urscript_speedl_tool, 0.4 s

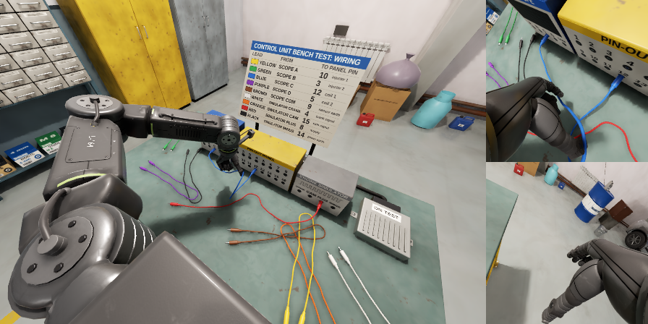R 587 418 -90, -3 100 5, 90 0 43, 81, tips 13 -10 103, 18 89 104, 3 90 105, -11 90 102, -24 88 86. L -29 490 420, 35 88 -32, 57 -47 -67, 50, tips 13 0 102, 11 -90 102, 4 -36 63, -8 -33 56, -18 -33 50. Base. Head 35 46. Camera 604, 0 72 69, 100 0 0

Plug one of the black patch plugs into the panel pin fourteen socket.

speedl(in_tool([0.000, 0.000, 0.000, 0.00, 0.00, 0.00]), a=5) # right
rq_move(0) # right
set_thumb([0.000, 0.000, 0.000]) # right
set_index([0.000, 0.000, 0.000]) # right
set_middle([0.000, 0.000, 0.000]) # right
set_ring([0.000, 0.000, 0.000]) # right
set_little([0.000, 0.000, 0.000]) # right
speedl(in_tool([-0.006, -0.020, -0.017, 0.00, 0.00, 0.00]), a=5) # left
rq_move(100) # left
set_thumb([0.000, 0.000, 0.000]) # left
set_index([0.002, 0.016, 0.004]) # left
set_middle([0.000, 0.000, 0.000]) # left
set_ring([0.000, 0.000, 0.000]) # left
set_little([0.000, 0.000, 0.000]) # left
set_base([0.000, 0.000, 0.000])
set_head([0.00, 0.00])
